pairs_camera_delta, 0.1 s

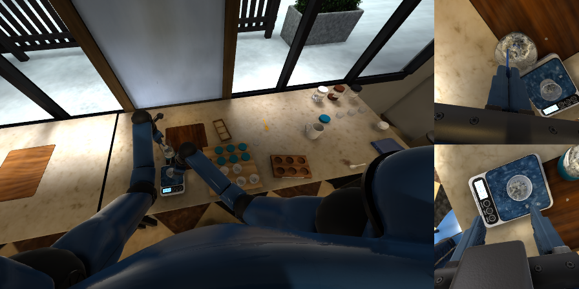R -214 135 820, -42 49 76, 0 -84 54, 66. L -323 -20 873, -2 40 92, 80 55 -22, 6. Base. Head -10 57. Camera 922, 0 -54 -84

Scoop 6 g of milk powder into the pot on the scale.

R: position x=+0 y=+0 z=+0 | L: position x=-8 y=+6 z=-10 rotation rx=+6.9 ry=+4.8 rz=-2.8 grip=-6 | base forward=+0 left=+0 turn_left=+0.0 | head pan=+0.0 tilt=-0.1
